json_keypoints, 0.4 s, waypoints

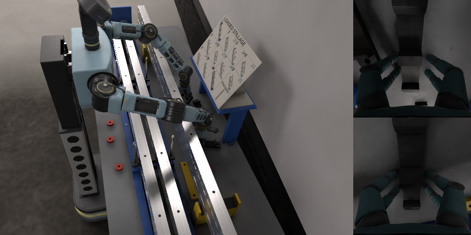R 537 -187 14, 0 0 -100, -31 -95 0, 56, tips 19 -36 131, 19 36 131, -19 36 131, -19 -36 131. L 537 147 14, 0 0 -100, -100 9 0, 55, tips 18 36 131, 19 -36 131, -19 -35 130, -19 36 131. Base. Camera 77 -1065 1265, 23 64 -74, 96 -25 8
{"right": {"points": [537.1, -187.3, 134.2, 548.4, -151.4, 14.2, 525.1, -223.3, 14.3], "thumb": [18.5, -35.7, 130.8], "index": [18.6, 36.1, 130.9], "middle": [-18.6, 36.1, 131.0], "ring": [-18.6, -36.1, 130.9]}, "left": {"points": [537.3, 147.0, 134.1, 499.8, 150.1, 14.1, 574.6, 143.6, 14.1], "thumb": [18.3, 35.6, 130.7], "index": [18.6, -35.7, 130.8], "middle": [-18.6, -35.5, 130.5], "ring": [-18.6, 35.8, 130.8]}, "base": [0.0, 0.0, 0.000]}

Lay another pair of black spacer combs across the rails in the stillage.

{"right": {"points": [537.3, -187.5, 132.5, 546.9, -156.2, 12.4, 526.6, -218.8, 12.5], "thumb": [18.5, -30.7, 130.8], "index": [18.6, 31.1, 130.9], "middle": [-18.6, 31.1, 131.0], "ring": [-18.6, -31.1, 130.9]}, "left": {"points": [537.6, 147.4, 132.3, 505.3, 150.1, 12.4, 569.4, 144.4, 12.3], "thumb": [18.3, 29.5, 130.7], "index": [18.6, -30.7, 130.8], "middle": [-18.6, -30.5, 130.5], "ring": [-18.6, 30.8, 130.8]}, "base": [-0.1, 0.0, 0.000]}
